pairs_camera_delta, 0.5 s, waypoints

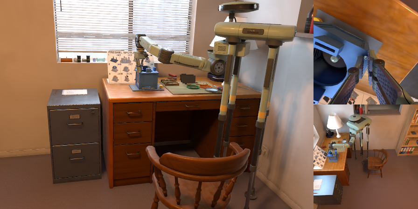R -134 -270 2170, -5 95 30, -75 17 -65, 8. Base. Camera 576, 5 -95 -31

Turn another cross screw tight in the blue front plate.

position x=+0 y=+0 z=+1 rotation rx=+0.1 ry=-0.1 rz=-0.1 grip=+15 | base forward=-1 left=+0 turn_left=+0.0
